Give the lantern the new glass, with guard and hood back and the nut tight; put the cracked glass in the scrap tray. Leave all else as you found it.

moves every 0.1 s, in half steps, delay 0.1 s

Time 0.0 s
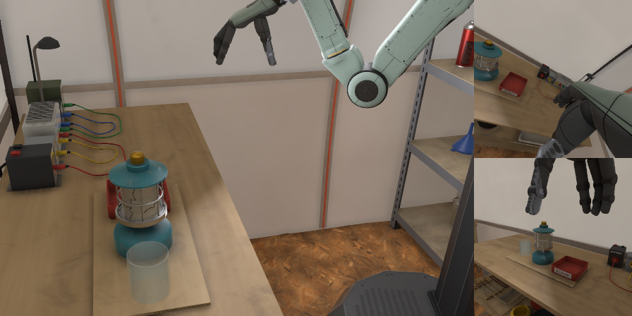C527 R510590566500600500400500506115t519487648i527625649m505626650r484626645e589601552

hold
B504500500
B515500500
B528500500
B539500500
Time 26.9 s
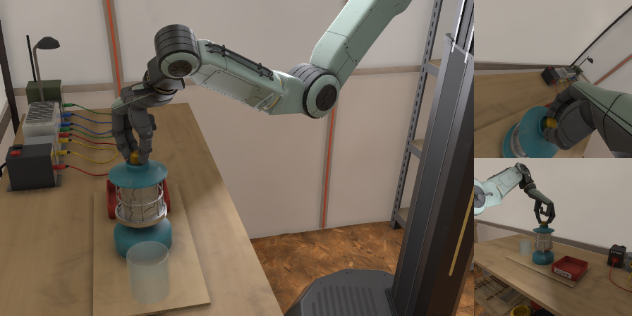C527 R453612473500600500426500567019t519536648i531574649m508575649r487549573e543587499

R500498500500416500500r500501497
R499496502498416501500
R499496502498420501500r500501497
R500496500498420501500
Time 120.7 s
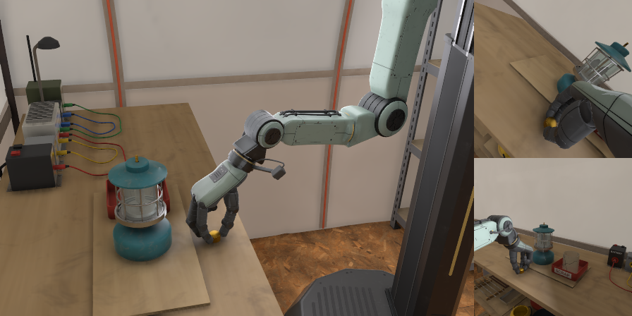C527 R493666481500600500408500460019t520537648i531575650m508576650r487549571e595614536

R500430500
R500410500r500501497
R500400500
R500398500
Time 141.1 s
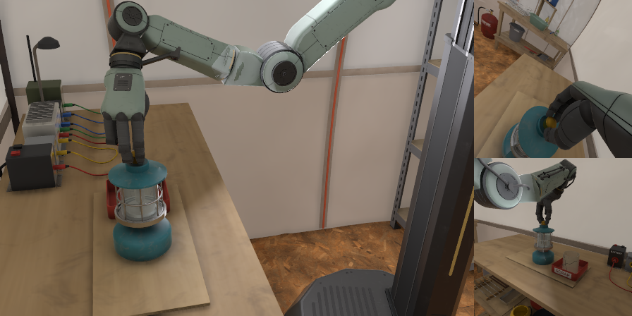C527 R453612473500600500493500400020t518536648i531575650m508576650r487549576e528583522

R501500498500582500500r500500497
R501498498501580502500r500501497
R501498498501580502500t503509498r500501497
R501498498500578500500r500501497
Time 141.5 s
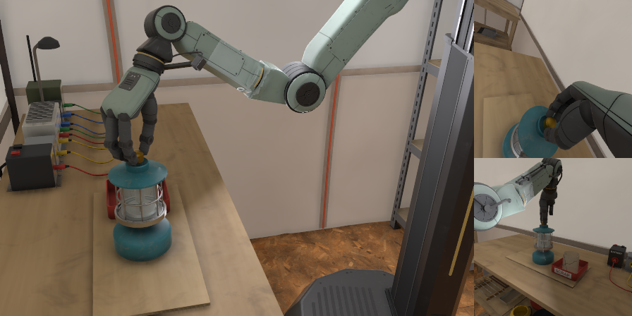C527 R453612473500600500436500424020t518536648i531574650m508575649r487549572e541594521

R501498498500578500500
R501500498502578501500r500501497
R501498498502578501500
R501498498502578501500
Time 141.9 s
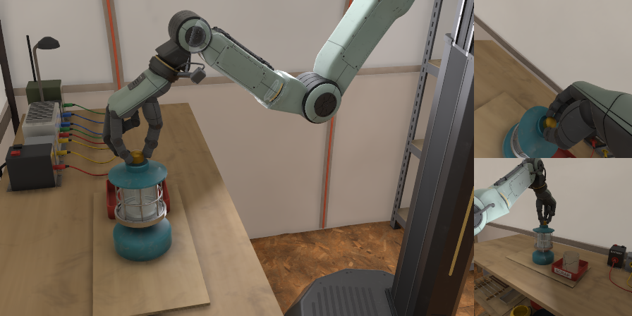C527 R453612473501600499403500474020t519536648i531575650m508575649r487550569e549597516

R499498498502580501500
R499498498502580501500
R501498498502582501500
R499498498502584499500
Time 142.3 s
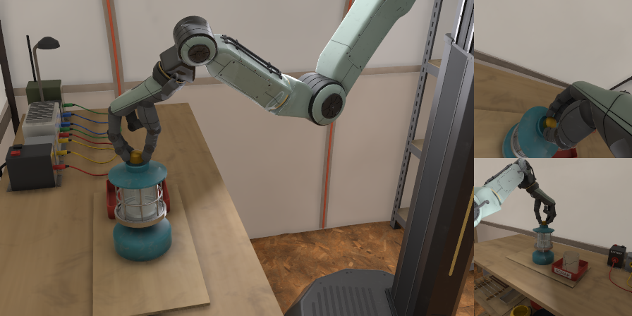C527 R453612473500600499406501534020t519536648i531574650m508575649r487551567e548594507

R498498499502576499500t501505499i500498499m500498499
R500498500502560501500t501500500i500501500m500500501
R500498500502520501500t500499500m500501500
R500498500502466499500i500501500
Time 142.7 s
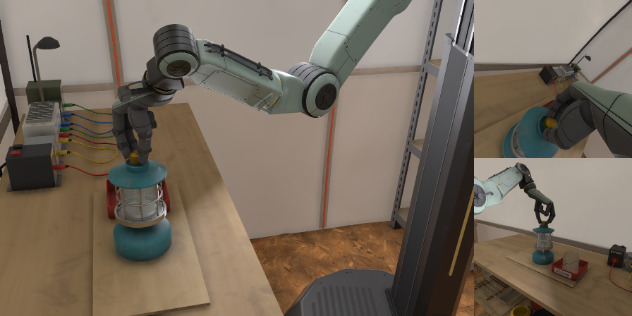C527 R453612473499600499438500579021t519535649i531575650m509576649r487551567e541585498

R500498500501430498500t500499500i500501500m500501499
R501500502500418500500i500502500m500502500
R500500500500416500500t500496500i500504500m500505500
R500500500500418500500m500503500
